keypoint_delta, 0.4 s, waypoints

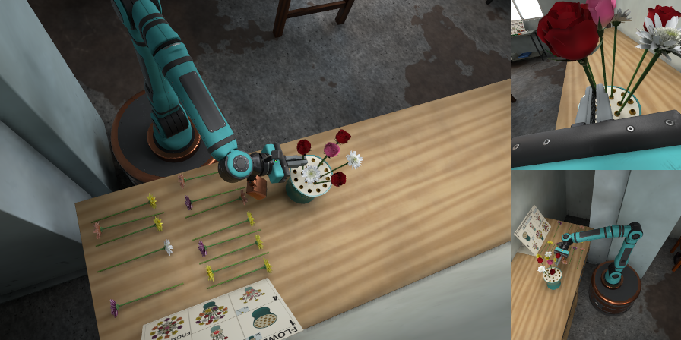R 249 917 401, 94 26 23, 26 -10 -96, 4. Base. Camera 1968, 10 92 37, 99 -11 0

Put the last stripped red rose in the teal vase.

R504517500498501504501500496 B500500500
